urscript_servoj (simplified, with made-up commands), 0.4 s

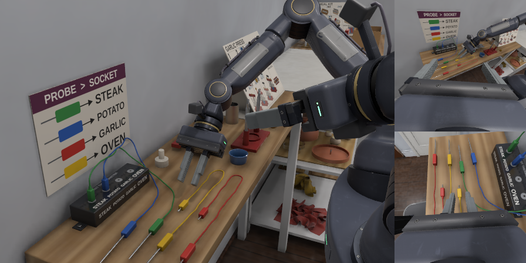R joints 13 48 31 100 -1 26 103, 497 18 62, 11 68 -72, 99 -13 4, 25. L joints -10 -50 -22 127 19 58 120, 268 245 341, 70 -59 -41, -61 -78 8, 110. Torso joints 538. Base. Camera 229 741 512, 30 -87 -39, -95 -32 0
right: servoj([0.2252, 0.8432, 0.5418, 1.7540, -0.0184, 0.4461, 1.7968])
right: rq_move(198)
left: servoj([-0.1695, -0.8644, -0.3882, 2.2241, 0.3372, 1.0172, 2.0924])
left: rq_move(0)
set_torso([0.538])
set_base([0.000, 0.000, 0.0000])

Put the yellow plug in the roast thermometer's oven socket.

right: servoj([0.2237, 0.8621, 0.5311, 1.7462, -0.0057, 0.4541, 1.8089])
